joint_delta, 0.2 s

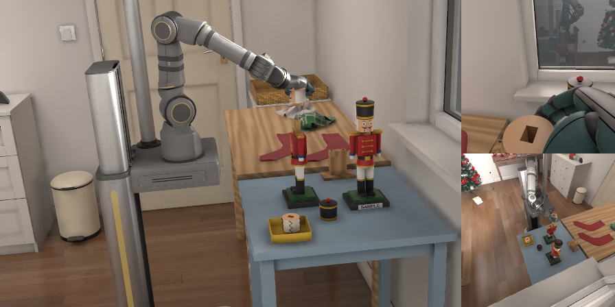R joints -14 -7 -39 126 68 49 -43, 452 -1 382, 12 74 -66, 99 -16 1, 45, tips 13 7 105, 18 65 105, 3 66 105. Torso joints 581. Base. Camera 138 -1852 822, 4 95 -32, 99 -7 -8

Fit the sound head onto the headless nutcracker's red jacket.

R505536482504523550442486t501523497i499485497m500491498 B500500500
